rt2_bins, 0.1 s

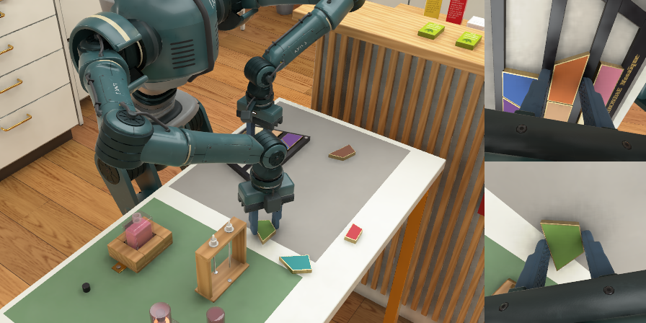R 435 -177 18, 0 0 -100, 57 82 0, 40. L 260 63 27, 1 0 -100, -100 3 -1, 37. Base. Camera 917 -964 911, -45 65 -61, 82 57 0

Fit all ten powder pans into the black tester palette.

0 127 129 135 128 128 132 180 130 132 133 128 128 126 169 128 128 128
